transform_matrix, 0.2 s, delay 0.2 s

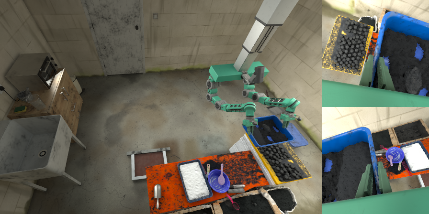R 653 -178 1093, 71 1 -71, 0 -100 -1, 14. L 648 175 1099, 50 -1 -87, 0 -100 1, 13. Base. Camera 1057 -1126 2209, -59 17 -79, 20 98 6
right matrix: 0.709 -0.004 0.705 0.653 -0.012 -1.000 0.006 -0.178 0.705 -0.013 -0.709 1.093; gripper: 0.014
left matrix: 0.867 -0.002 0.499 0.648 0.003 -1.000 -0.010 0.175 0.499 0.010 -0.866 1.099; gripper: 0.013
base: 0.000 0.000 0.000

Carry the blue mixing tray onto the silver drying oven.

right matrix: 0.707 -0.007 0.707 0.653 0.000 -1.000 -0.010 -0.179 0.707 0.007 -0.707 1.133; gripper: 0.000
left matrix: 0.867 -0.003 0.499 0.649 -0.004 -1.000 -0.001 0.175 0.499 -0.001 -0.867 1.140; gripper: 0.000
